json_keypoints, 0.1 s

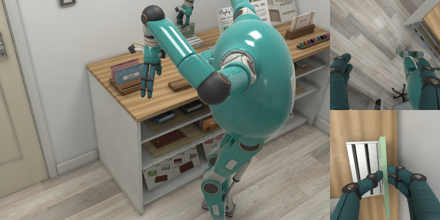R 440 -685 129, 23 -2 -97, 74 -64 18, 3, tips 0 -11 145, 12 9 146, -12 9 146. L 283 388 393, 0 1 -100, 1 -100 -1, 126, tips 0 75 145, 12 -74 147, -12 -74 147. Base. Camera -38 1378 1059, 21 -77 -60, -96 -28 2
{"right": {"points": [413.3, -682.8, 245.9, 432.0, -677.7, 127.0, 448.8, -692.2, 131.1], "thumb": [0.0, -10.7, 144.8], "index": [11.5, 9.2, 145.5], "middle": [-11.5, 8.7, 146.1]}, "left": {"points": [283.3, 386.6, 512.7, 284.1, 315.0, 391.8, 282.8, 461.1, 393.6], "thumb": [0.0, 75.1, 145.4], "index": [11.5, -74.1, 146.5], "middle": [-11.5, -74.1, 146.5]}, "base": [0.0, 0.0, 0.000]}

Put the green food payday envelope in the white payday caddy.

{"right": {"points": [413.3, -682.7, 242.8, 433.1, -678.5, 124.1, 447.9, -691.4, 127.9], "thumb": [0.0, 8.8, 134.4], "index": [11.5, -3.6, 139.5], "middle": [-11.5, -6.6, 139.6]}, "left": {"points": [283.4, 386.6, 512.7, 284.2, 315.1, 391.8, 282.8, 461.2, 393.6]}}
